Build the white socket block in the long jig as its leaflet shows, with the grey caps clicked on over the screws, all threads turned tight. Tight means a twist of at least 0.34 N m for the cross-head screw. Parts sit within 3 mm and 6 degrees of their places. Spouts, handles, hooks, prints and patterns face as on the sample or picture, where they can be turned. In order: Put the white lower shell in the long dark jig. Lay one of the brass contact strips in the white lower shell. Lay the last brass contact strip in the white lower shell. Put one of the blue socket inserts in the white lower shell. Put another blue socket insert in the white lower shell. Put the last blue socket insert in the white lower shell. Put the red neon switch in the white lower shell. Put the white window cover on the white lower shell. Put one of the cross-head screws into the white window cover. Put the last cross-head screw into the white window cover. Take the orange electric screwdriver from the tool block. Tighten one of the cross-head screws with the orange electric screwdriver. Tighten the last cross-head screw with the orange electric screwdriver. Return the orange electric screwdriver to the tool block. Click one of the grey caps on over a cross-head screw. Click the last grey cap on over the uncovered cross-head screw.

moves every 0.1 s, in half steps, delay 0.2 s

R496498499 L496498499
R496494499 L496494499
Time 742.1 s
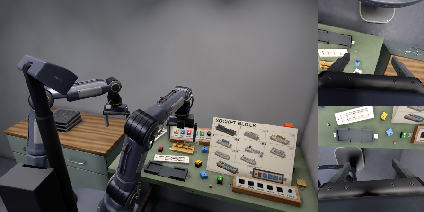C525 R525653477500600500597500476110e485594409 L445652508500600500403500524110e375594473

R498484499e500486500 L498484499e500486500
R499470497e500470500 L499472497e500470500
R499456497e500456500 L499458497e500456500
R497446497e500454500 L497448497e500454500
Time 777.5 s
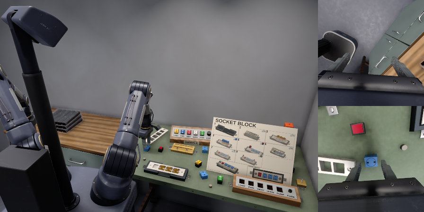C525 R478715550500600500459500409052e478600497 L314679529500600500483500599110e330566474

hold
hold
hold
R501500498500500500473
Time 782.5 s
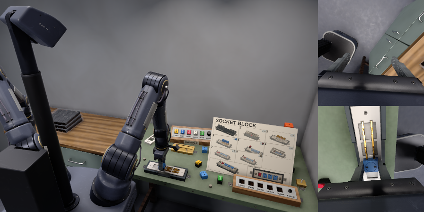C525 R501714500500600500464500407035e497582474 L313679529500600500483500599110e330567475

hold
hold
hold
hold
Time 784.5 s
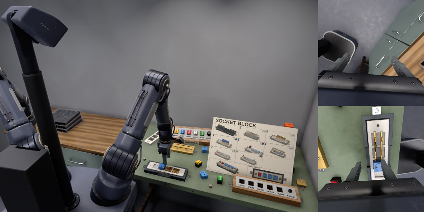C525 R513705507506600499468501405052e498579470 L314679529500600500483500599110e330566475

R601500560497494486500
R601498560497492486500
R600500557497492486500
R600500557497494486500
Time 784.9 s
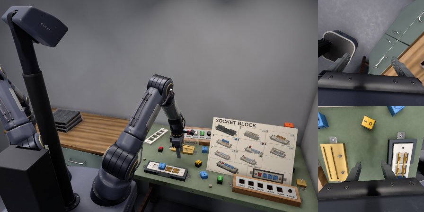C525 R533706519514599497472501404052e502587476 L314679529500600500483500599110e330566474

R602500558497494486500
R599498559497492486500
R597498558497492486500
R587498552497494486500
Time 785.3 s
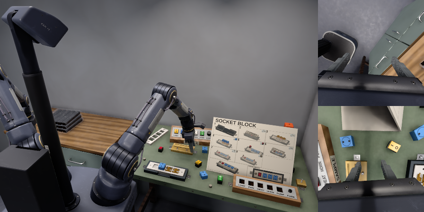C525 R554706532524597495477500403052e507600483 L314679529500600500483500599110e330566474

R572498542498496488500
R549498528499496491500
R526498515
R510498506
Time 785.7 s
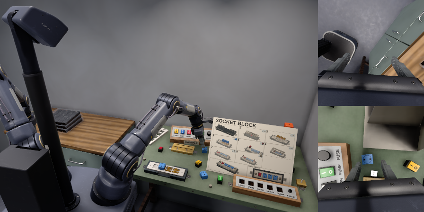C525 R569706541531595493480500402052e510613488 L314679529500600500483500599110e330566474

hold
hold
hold
hold
hold
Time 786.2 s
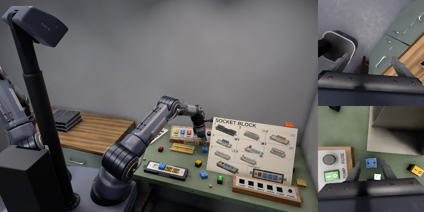C525 R570706542532595494481500402052e510615488 L314679529500600500483500599110e330566474

hold
R498508499
R498520499
R498540499
R498550499
R499548497
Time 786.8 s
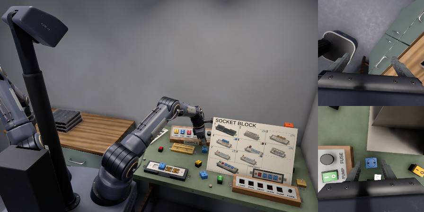C525 R570710542532595494481500402052e511618489 L314679529500600500483500599110e330566474

R499532497
R501514498
hold
hold
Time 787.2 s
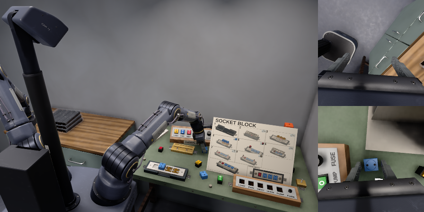C525 R570717542532595494481500402052e511623490 L314679529500600500483500599110e330566474

hold
hold
R498498499
hold
hold
R499498497
hold
hold
R499498497500500500473
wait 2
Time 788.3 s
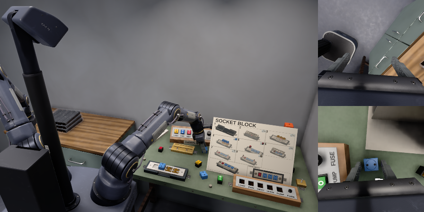C525 R569717542532595494481500402052e511623490 L314679529500600500483500599110e330566474

hold
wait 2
R500496500
R500484500
R499468497
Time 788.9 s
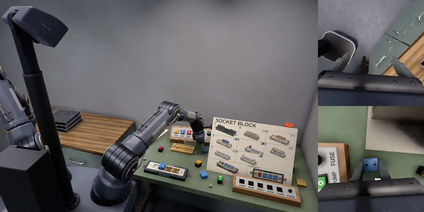C525 R569717542532595494481500402035e511623490 L314679529500600500483500599110e330566474

R495440496
R487420488
R461428469500504500500e482412476
R432452445500506500500
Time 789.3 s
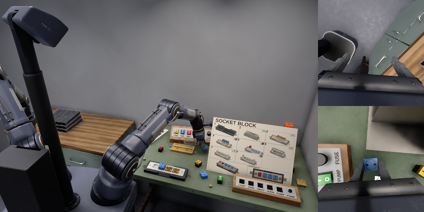C525 R569709542532595494481501402035e510614488 L314679529500600500483500599110e330566474

R410480430500506500500
R405494425498508499500
R403502425497508501500
R405504425499508502500
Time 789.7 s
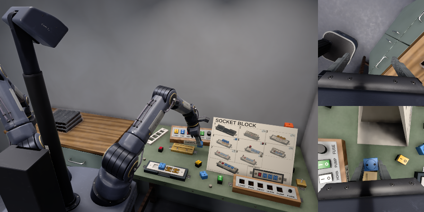C525 R555701531532594494477501403035e502594483 L314679529500600500483500599110e330567474

R405504425499508502500
R404504423499508502500
R407502426498508499500
R405502425498508499500
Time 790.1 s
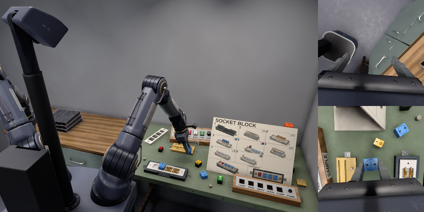C525 R536701516531595492472501404035e491583479 L314679529500600500483500599110e330567474

R412502430500508500500e450470491
R424504437499508502500
R445506454
R464506471
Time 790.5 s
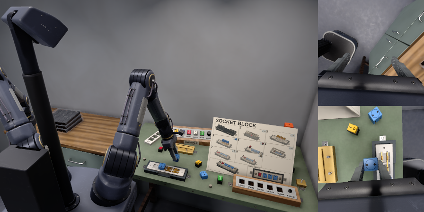C525 R517702502531594490467501406035e480576477 L314679529500600500483500599110e330566475

R483504484
hold
R501500498
hold
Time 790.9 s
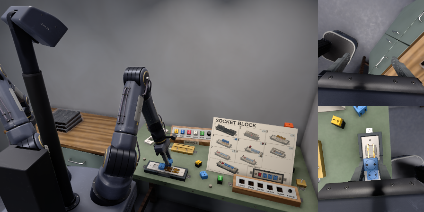C525 R511703496531595489465500406035e477575477 L314679529500600500483500599110e330566475

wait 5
R501500498
hold
hold
hold
R501512498
R501524498
R501530498
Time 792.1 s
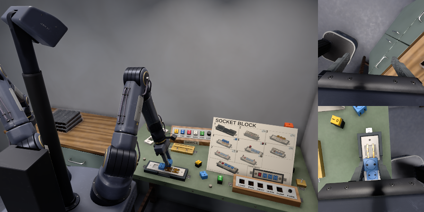C525 R511704497531595489465500406035e477576478 L314679529500600500483500599110e330566475

R501530498
R501528498
R501522498
R503514499
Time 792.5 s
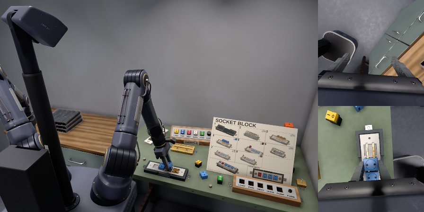C525 R511710497531594488465500406035e476581483 L314679529500600500483500599110e330566475

R503512499
R499512497
R496516494
R500522496
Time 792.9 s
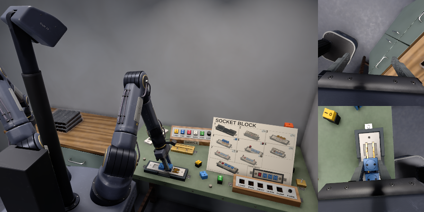C525 R511712497531594488465500406035e475582485 L313679529500600500483500599110e330566475

R504526495
R506526496
hold
R503514497
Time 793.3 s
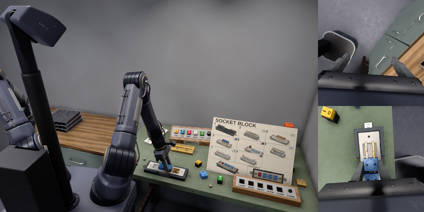C525 R511713497531595489465500406035e476583486 L313679529501600500483500599110e330566475

R501504496
R501502498
hold
hold
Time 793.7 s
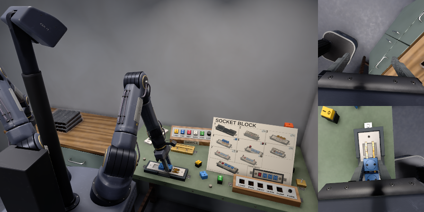C525 R511713497531595489465500406035e475583485 L314679529500600500483500599110e330567475

hold
hold
R501502496500500500517
hold
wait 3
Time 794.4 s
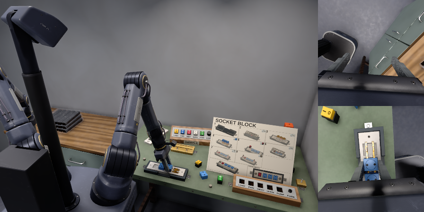C525 R511713497531595489465500406035e475583485 L314679529500600500483500599110e330566475

hold
R499492497
R501482498
R512470496501496503500
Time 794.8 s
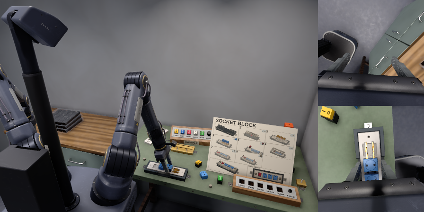C525 R511713496531595489465500406052e475583485 L314679529500600500483500599110e330566475

R533462492499490508500
R560464485499480514500
R584482480499472519500
R598496475500466522500
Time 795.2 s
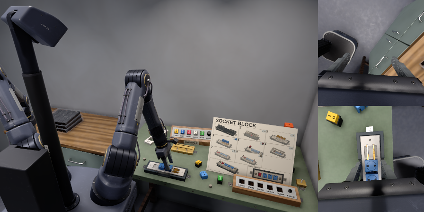C525 R515707496528595489470498405052e485577476 L314679529500600500483500599110e330566475

R603502474500466522500
R602502476503464520500
R601502474503464520500
R597502474505466519500
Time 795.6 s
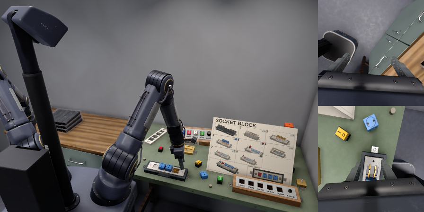C525 R534706491515599494493495400052e508580461 L314679529500600500483500599110e330566475

R582502477504470517500
R566502481504476512500
R544500487503482508500
R523500492502490505500
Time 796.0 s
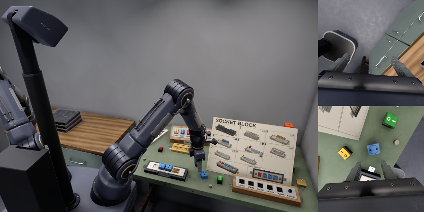C525 R553706487503600499516498401052e522586449 L314679529500600500483500599110e330566475

R508500497
hold
hold
hold
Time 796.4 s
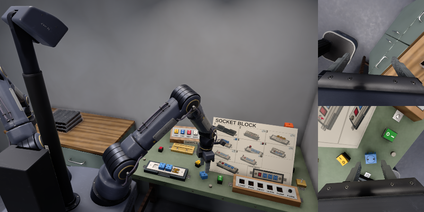C525 R557706486500600500522500402052e524588447 L314679529500600500483500599110e330566475

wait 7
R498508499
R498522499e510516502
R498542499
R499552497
